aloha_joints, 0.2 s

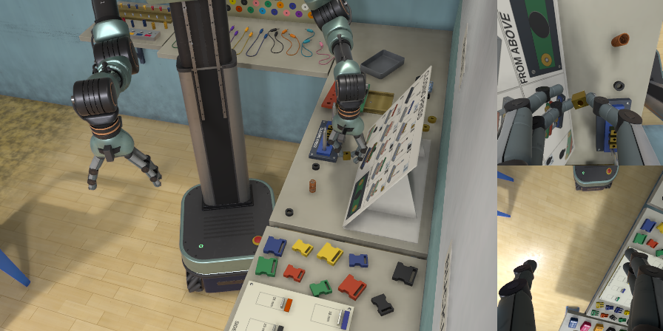R joints 45 -8 68 -6 -112 -87, 619 -171 322, 0 0 -100, 0 100 0, 126, tips 0 -75 146, 12 74 147, -12 74 147. L joints -12 31 96 30 -83 64, 358 403 97, 1 1 -100, -49 -87 -1, 24, tips 0 17 146, 12 -33 147, -12 -16 147. Torso joints 901. Base. Camera 1454 117 1102, -73 0 -68, 7 100 -8
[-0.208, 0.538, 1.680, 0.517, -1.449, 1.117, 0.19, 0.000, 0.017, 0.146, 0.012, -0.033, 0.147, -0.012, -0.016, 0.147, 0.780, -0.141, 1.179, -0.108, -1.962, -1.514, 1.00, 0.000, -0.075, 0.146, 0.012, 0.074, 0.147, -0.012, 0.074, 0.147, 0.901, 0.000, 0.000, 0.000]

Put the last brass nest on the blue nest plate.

[-0.400, 0.656, 1.810, 0.605, -1.365, 1.121, 0.07, 0.000, 0.010, 0.144, 0.012, -0.033, 0.147, -0.012, -0.003, 0.142, 0.780, -0.140, 1.178, -0.109, -1.961, -1.514, 1.00, 0.000, -0.075, 0.146, 0.012, 0.074, 0.147, -0.012, 0.074, 0.147, 0.901, 0.000, 0.000, 0.000]
